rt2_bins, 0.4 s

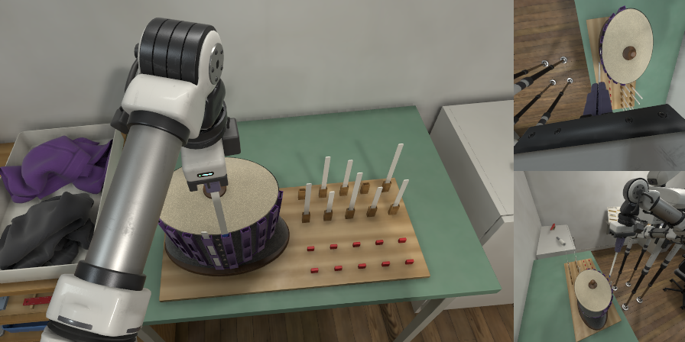R 582 256 428, 7 2 -100, 99 10 8, 1. Base. Camera 258 189 868, 61 0 -79, -7 -100 -6

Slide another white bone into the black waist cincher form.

0 135 129 114 128 128 128 255 128 128 128
